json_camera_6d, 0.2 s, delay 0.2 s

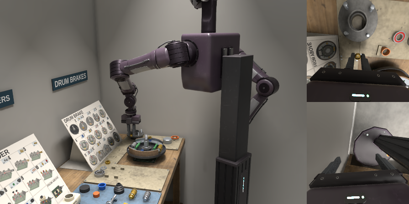R 463 390 1640, 3 97 24, 3 24 -97, 110. L -134 196 1655, 1 97 24, 97 5 -25, 19. Base. Camera 1502, -2 -97 -24
{"right": {"position": [0.463, 0.390, 1.640], "rotation": [0.999, -0.033, 0.023, 0.030, 0.241, -0.970], "gripper": 0.110}, "left": {"position": [-0.134, 0.196, 1.655], "rotation": [0.251, -0.235, 0.939, 0.968, 0.046, -0.247], "gripper": 0.019}, "base": [0.000, 0.000, 0.000]}

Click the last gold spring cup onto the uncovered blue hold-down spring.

{"right": {"position": [0.462, 0.390, 1.639], "rotation": [0.999, -0.034, 0.023, 0.030, 0.241, -0.970], "gripper": 0.110}, "left": {"position": [-0.112, 0.168, 1.564], "rotation": [0.251, -0.234, 0.939, 0.968, 0.043, -0.248], "gripper": 0.000}, "base": [0.000, 0.000, 0.000]}
